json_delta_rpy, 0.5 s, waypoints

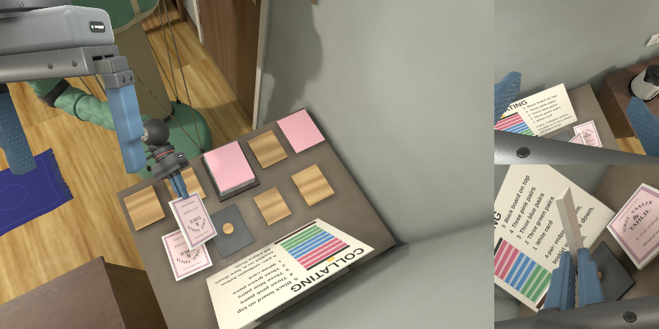R 634 -162 963, 94 -22 -28, -35 -67 -66, 5. L 760 -242 1591, 62 -38 -69, -67 -71 -21, 110. Base. Camera 946 -196 1859, -28 25 -93, 64 77 2

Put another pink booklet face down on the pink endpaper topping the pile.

{"right": {"position": {"x": -42.6, "y": 94.3, "z": 16.1}, "rotation": {"roll": -54.0, "pitch": 16.9, "yaw": 8.0}, "grip": 0.00}, "left": {"position": {"x": 0.1, "y": -0.2, "z": -0.1}}, "base": {"forward": 0.0, "left": 0.1, "turn_left": 0.0}}
